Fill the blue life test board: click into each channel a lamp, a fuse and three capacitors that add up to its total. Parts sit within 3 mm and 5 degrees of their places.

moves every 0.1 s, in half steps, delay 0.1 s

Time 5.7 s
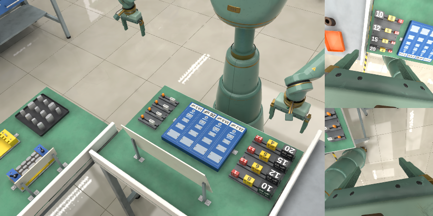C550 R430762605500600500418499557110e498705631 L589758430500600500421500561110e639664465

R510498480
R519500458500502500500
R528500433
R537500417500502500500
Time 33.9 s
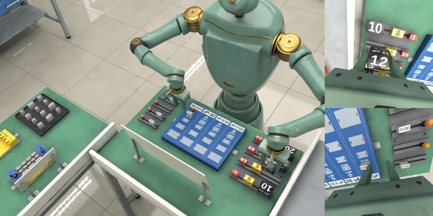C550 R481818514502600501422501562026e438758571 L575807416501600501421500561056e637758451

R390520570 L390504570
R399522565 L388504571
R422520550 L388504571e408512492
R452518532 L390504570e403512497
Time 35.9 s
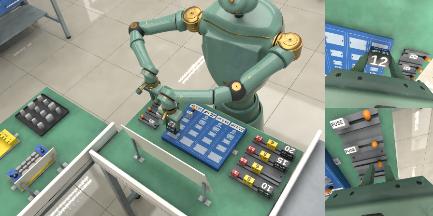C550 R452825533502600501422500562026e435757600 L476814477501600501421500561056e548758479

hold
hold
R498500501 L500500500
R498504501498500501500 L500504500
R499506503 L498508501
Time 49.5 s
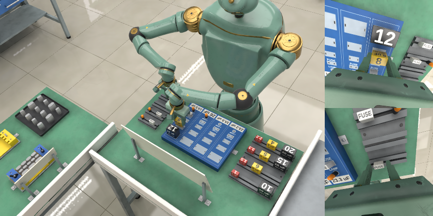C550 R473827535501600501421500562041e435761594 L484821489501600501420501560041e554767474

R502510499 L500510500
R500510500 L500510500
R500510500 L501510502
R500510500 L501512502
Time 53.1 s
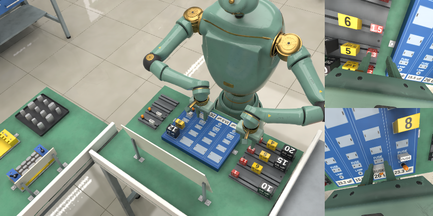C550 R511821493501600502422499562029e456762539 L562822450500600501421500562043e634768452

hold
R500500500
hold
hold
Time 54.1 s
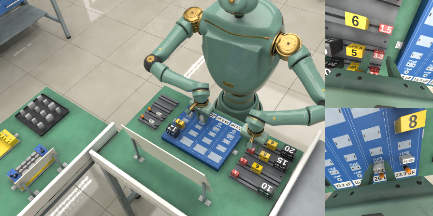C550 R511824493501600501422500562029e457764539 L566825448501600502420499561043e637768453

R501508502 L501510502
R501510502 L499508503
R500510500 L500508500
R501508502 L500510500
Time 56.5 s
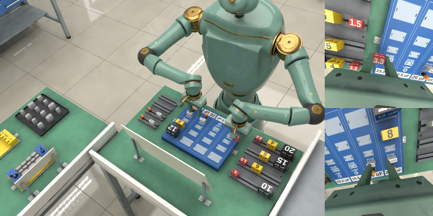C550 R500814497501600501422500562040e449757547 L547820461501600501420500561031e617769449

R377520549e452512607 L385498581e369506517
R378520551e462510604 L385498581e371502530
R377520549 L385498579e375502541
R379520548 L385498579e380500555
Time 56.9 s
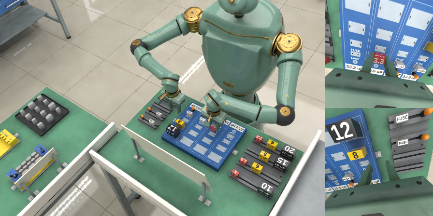C550 R475818508502600500422501562026e438760569 L522820478502600501421501561031e589770453

R380520547 L387502578e385502565
R388522545 L394504574e396502573
R418522534 L421508555
R448516521 L449510536
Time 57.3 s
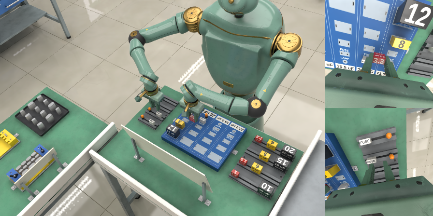C550 R449822518502600500422501562026e435760587 L498821494502600501421501561031e564770466

R478508509 L476510515501500502500
R495502503
hold
hold
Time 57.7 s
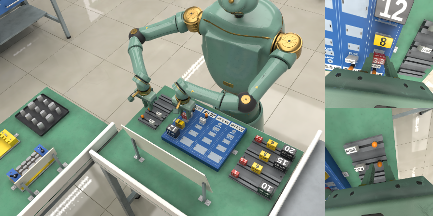C550 R442825521501600500422501562026e435761591 L491822498501600501421500561031e558770472

R503502501 L500502500
R501506502 L502504499
R500508500 L502508499
R500508500 L502508499
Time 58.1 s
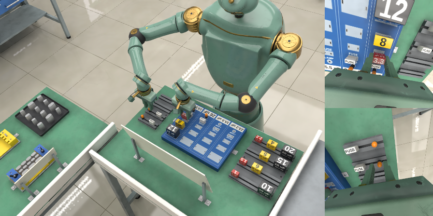C550 R442825521501600501422500562026e435761591 L491823498501600501421500561031e558771472

R501508502 L500508500
R501510502 L500508500
R501510502 L500508500
R502508499 L502508499
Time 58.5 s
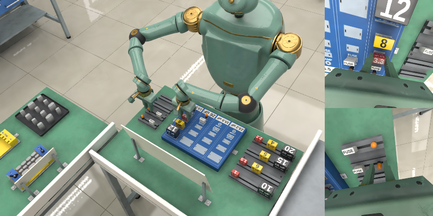C550 R442828521501600501422500562026e435762591 L491825498501600501421500561031e558772472

R500508500 L502510499
R500510500 L502512499
R500510500 L502514499
R500510500 L502516499
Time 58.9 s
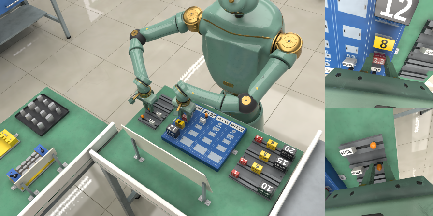C550 R442830521501600501422500562026e436763591 L491826498501600501421500561031e559773473

R500510500 L502518499
R500510500 L502520499
R500506500 L502514499
hold
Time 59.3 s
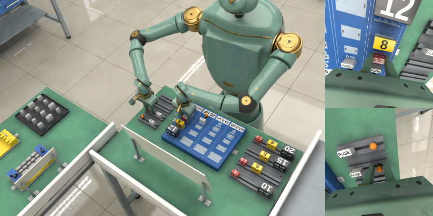C550 R442832521501600501422500562026e436764591 L491827498501600501421500561031e559773473

hold
hold
hold
R499500498502500499474 L502508499500500500500
L502502499500500500511
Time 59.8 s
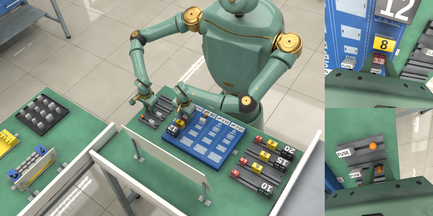C550 R442832521501600501422500562026e436764591 L491827498501600501421500561031e559773473

hold
L500500500
hold
R501496502 L501494502
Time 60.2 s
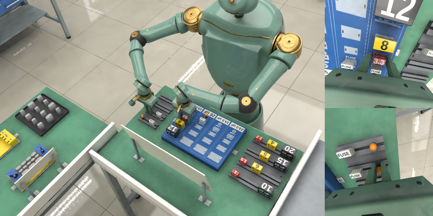C550 R442832521501600501422500562014e436764590 L491828498501600501421500561042e559774473

R501486502 L501480502
R502470499 L502460499
R513448495 L511432494
R530432489 L524414490
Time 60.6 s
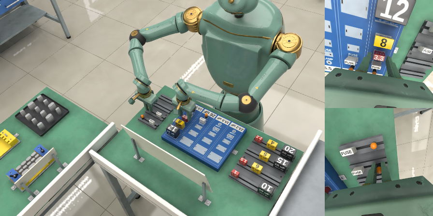C550 R442828521501600501422500562014e436763591 L491822498501600501421500561042e559771472

R559440480501498502500 L549432477e534462453
R584460471 L573464463e561486445
R600480463 L597492449e587500438
R608490461 L611504441e608506439
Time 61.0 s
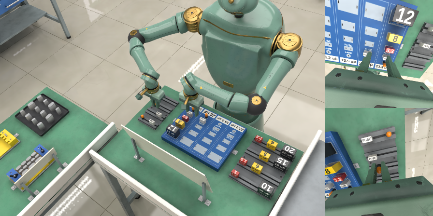C550 R456817516500600501421499562014e435759585 L503810492500600501421499561042e566763462

R609496463 L619510442e618510445
R608494461 L620510441e625508454
R608494461 L619510439e629506466
R609494463 L621510438499500498526e634504479
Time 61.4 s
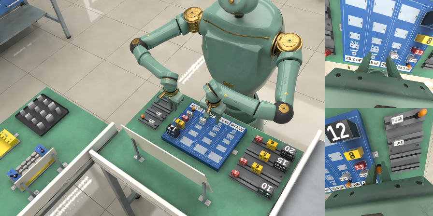C550 R479816507500600502421499562014e438759568 L527811480500600501421499561042e590765451

R609494463 L622510440e638502491
R608494461 L622510440e637500502
R607494462 L620510441501500497500
R607496464 L619512439
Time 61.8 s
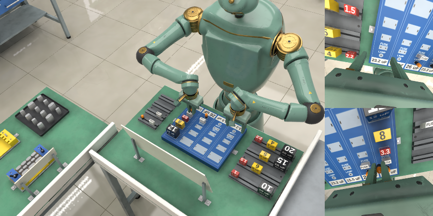C550 R502815499500600502421499562014e448758549 L552813467500600501421499561068e619766448

R609496463 L619510439
R606504465e579506431 L620510441
R591520468499500498500e574522447 L619510442
R573538475e563534465 L618508440
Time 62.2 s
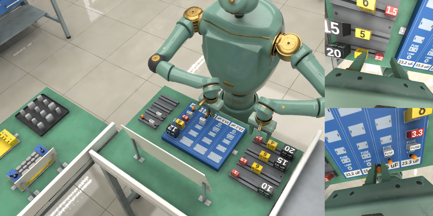C550 R524816490500600503421498562014e463757532 L577815454500600502421499561068e647761456

R543542487 L612508443
R517534493 L603508448499502498500
R504518498 L579510461
L550508476
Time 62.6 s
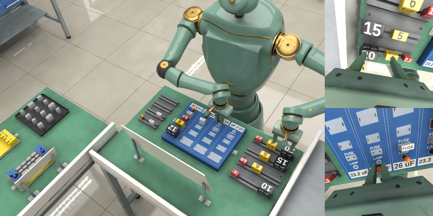C550 R532824488501600502421499562014e473763527 L600818443500600502421499561068e665751467

R498500501 L526504489
L509500495
hold
hold
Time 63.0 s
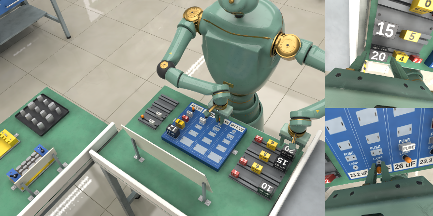C550 R532824488501600502421499562014e473764527 L605818440500600502421499561068e669748470

hold
hold
L499500503
L497500504
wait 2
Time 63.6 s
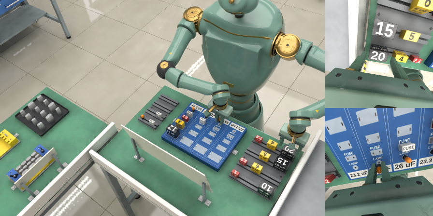C550 R532824488501600502421499562014e473764527 L605819441501600502421499561068e668748470

hold
R500502500 L502500499
R500506500 L502504499500498500500
R498508501 L504508500
R497510499 L504510500499498498500
R500510500 L503510501
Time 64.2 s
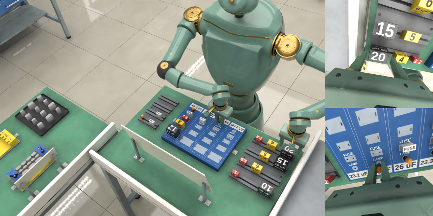C550 R532825488501600502421499562014e473765527 L605820440501600502421499561068e668748470

R501510502 L500510500
R500510500 L500510500
R500510500 L501510502
R500508500 L501510502
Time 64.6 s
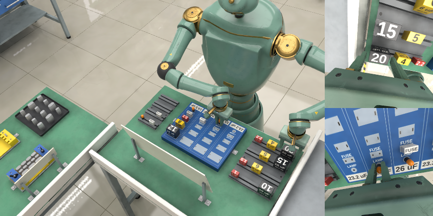C550 R532827487501600502421499562014e473766527 L605822440501600502420500560068e668749470

R501508502 L500510500
R501510502 L500510500
R501514502 L500510500
R500518500 L500510500
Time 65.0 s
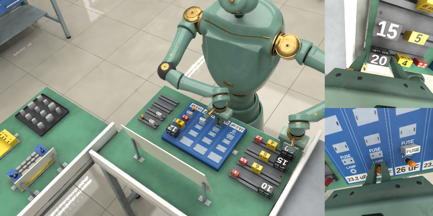C550 R532828487501600502421499562014e473767528 L606824440501600501420500560068e668750469

R500522500 L500510500
R500524500 L499508498
hold
hold
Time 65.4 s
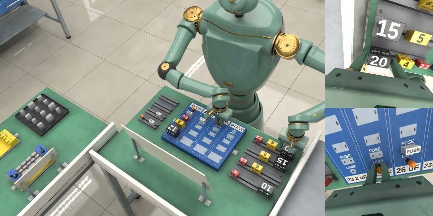C550 R532829487501600502421499562014e474767528 L606826440501600501420500560068e667751469

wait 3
L500500496
R500524500
L500500496
hold
hold
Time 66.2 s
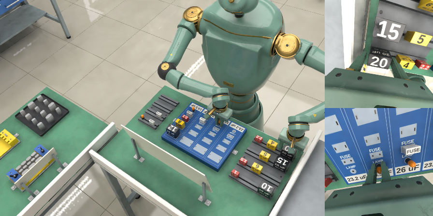C550 R532829487501600502421499562014e474767528 L606826440501600501420500560068e667751469

R500512500 L499500498500498500460
R500504500500500500512 L499500498500498500460
R501502502 L502500499500500500460
L502500499500502500490
L501500502500500500490
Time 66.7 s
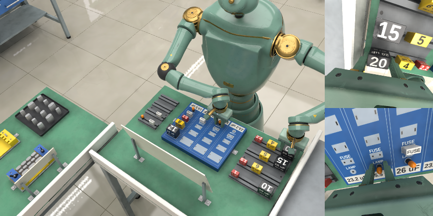C550 R532829487501600502421499562026e473767528 L606826440501600502420500560056e667751469

R500496500 L498496501500500500490
R498482501 L500480500
R498462501 L498458501
R493436504e486458496 L487428505
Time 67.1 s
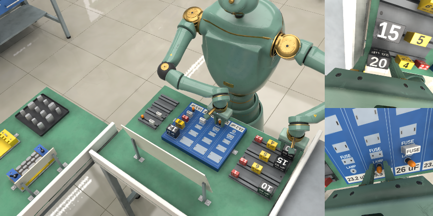C550 R532828487501600502421499562026e473766527 L606825440501600502420500560056e667750469

R482420509e478448500 L472408508
R456440514e459460517 L442426515
R428474522e443482537 L411460520
R402500529e427502559 L386490524
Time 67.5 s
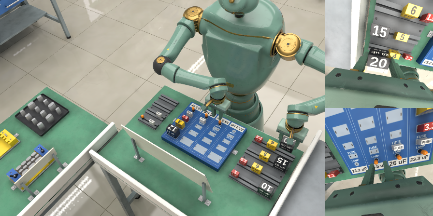C550 R527814489501600501421500562026e468757528 L599809441501600501420500560056e665749467

R383510535500500500515e420510576 L370502528
R377516538e424514588 L367506532
R376516539e431514593 L367506532
R377516538501502502500e441512594 L371506530
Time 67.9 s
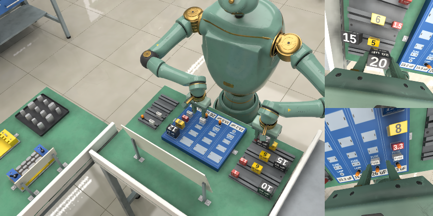C550 R504815496501600501421500561041e451759544 L573809446502600502420501560056e644760454

R378516539e450510594 L369506531
R377514538 L369506531
R377518538 L369506531
R384522537 L368506529500500504500
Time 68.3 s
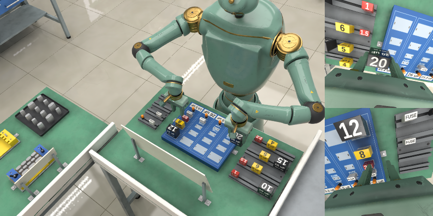C550 R478818504501600501422500562041e440761564 L545810452503600501420501560056e616765448

R395526533 L370508528
R423530525 L369508531e373510533
R457526513 L371508530e375510546
R483516507 L374512528e382508555
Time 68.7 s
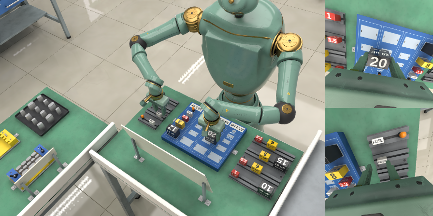C550 R457824511501600501422500562041e437762579 L517812458502600501420501560056e588766451

L384516525
L415520520499500503500
L447520512
L479514502
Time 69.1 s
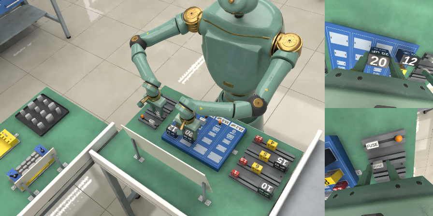C550 R454826512501600501422500562041e437763580 L494815464502600501420501560056e565766464

hold
hold
L502500499
hold
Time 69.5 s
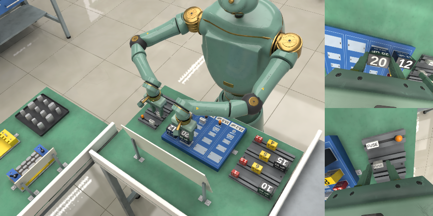C550 R454826512501600501422500562041e437763580 L491817464501600501420500560056e563766466

hold
L501498502
hold
L501498502
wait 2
R502500499 L502500504
R504504498 L506504506500502500500
R504508498 L506506506
R504508498499500498500 L504508503
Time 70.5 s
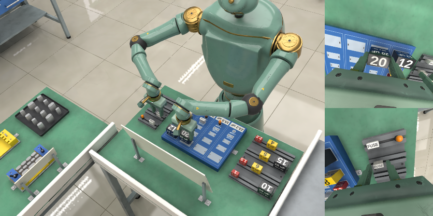C550 R455827511501600501422500562041e437764579 L491818465501600501421500561056e563767466

R504508498 L501508502
R503508501 L501510502
R501510502 L501512502
R500510500 L503514501
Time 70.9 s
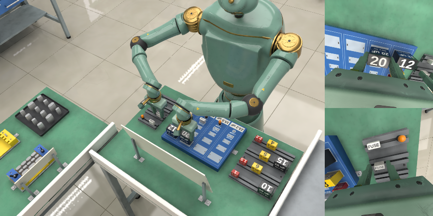C550 R455828511501600501422500562041e437765579 L491819465501600500421500561056e563768466

R500508500 L504516503
R500508500 L504518503
R500508500 L504522503
R502510499 L504524503
